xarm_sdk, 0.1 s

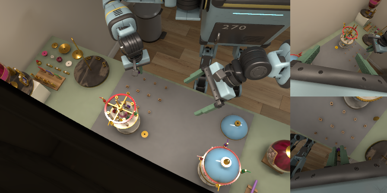R 285 -445 164, 0 0 -100, 40 -92 0, 11. L 477 -208 367, 26 -72 -64, -94 -34 0, 110. Base. Camera 791 -258 1051, -39 -14 -91, -14 99 -9
right.set_servo_cartesian([284.8, -445.0, 163.9, 180.0, -0.1, 23.7])
right.set_gripper_position(82)
left.set_servo_cartesian([476.9, -207.6, 366.8, -179.6, -50.3, -70.7])
left.set_gripper_position(850)
base.move(0.0, 0.0, 0.0)

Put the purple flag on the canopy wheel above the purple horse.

right.set_servo_cartesian([310.0, -449.4, 207.9, 180.0, -0.1, 6.2])
right.set_gripper_position(59)
left.set_servo_cartesian([476.8, -207.6, 366.9, -179.6, -50.3, -70.7])
base.move(-0.2, 0.1, 0.0)
